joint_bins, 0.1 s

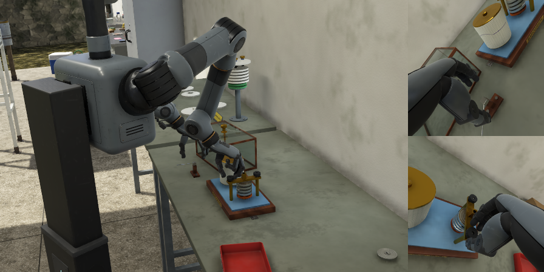R joints 111 22 -131 103 -103 62 -28, 448 -95 136, 0 -1 -100, 68 -73 0, 25, tips 17 23 123, 25 66 125, 6 64 125, -14 43 56. L joints 32 65 -58 102 76 -34 -16, 549 225 92, 0 -1 -100, -62 78 -1, 68, tips 17 -4 124, 27 -89 125, 6 -89 125, -16 -88 121. Torso joints 831. Base. Camera -629 -1216 837, 61 71 -34, 74 -67 -6

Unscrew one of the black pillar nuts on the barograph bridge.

121 129 133 112 152 142 139 87 128 130 129 128 128 128 128 128 128 128 127 128 128 128 128 128 128 128 128 180 128 128 128 128 128 128 128 128 128 128 128 128 128 128 128 128
